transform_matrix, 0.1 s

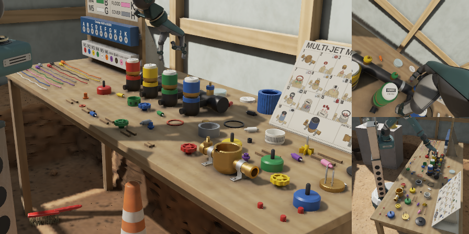R 536 -377 190, 2 2 -100, 74 -67 0, 48, tips 14 3 124, 15 89 126, 6 44 70. Base. Camera -944 -1023 504, 87 37 -32, 39 -92 1
matrix: 0.669 0.743 0.020 0.536 0.743 -0.669 0.018 -0.377 0.027 0.003 -1.000 0.190; gripper: 0.048; thumb: 0.014 0.003 0.124; index: 0.015 0.089 0.126; middle: 0.006 0.044 0.070
base: 0.000 0.000 0.000

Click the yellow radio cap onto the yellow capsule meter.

matrix: 0.728 0.685 0.007 0.493 0.685 -0.728 0.013 -0.420 0.014 -0.005 -1.000 0.194; gripper: 0.047; thumb: 0.015 0.005 0.124; middle: 0.006 0.044 0.074
